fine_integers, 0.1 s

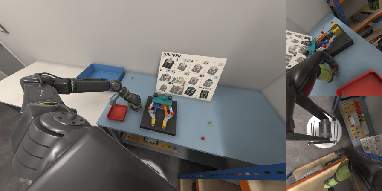R 0 -251 756, -43 -49 -76, 48 59 -65, 96, tips 15 -12 123, 21 106 124, 4 106 125, -13 107 122, -28 104 102. L 355 286 865, 0 -1 -100, -40 92 -1, 7, tips 15 -36 124, 23 -57 125, 6 -58 125, -10 -43 56, -22 -42 51. Base. Head 33 49. Camera 83 44 1425, 55 36 -76, 55 -84 0
37,-25109,75559,-9235,-25681,9428,9600,1496,-1204,12306,2111,10565,12424,396,10633,12532,-1254,10669,12163,-2815,10436,10223,35529,28648,86464,-6352,30748,-132,693,1454,-3560,12407,2338,-5685,12507,600,-5821,12518,-987,-4334,5563,-2188,-4191,5111,0,0,0,5781,8567

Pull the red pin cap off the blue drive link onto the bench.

47,-25092,75575,-9231,-25681,9408,9600,1492,-1200,12307,2112,10562,12425,393,10631,12533,-1256,10666,12164,-2816,10434,10224,35510,28653,86405,-6358,30756,-151,0,1456,-3658,12357,2339,-5643,12466,601,-5778,12476,-1037,-4301,5552,-2135,-4151,5131,-14,-2,-1,5770,8565
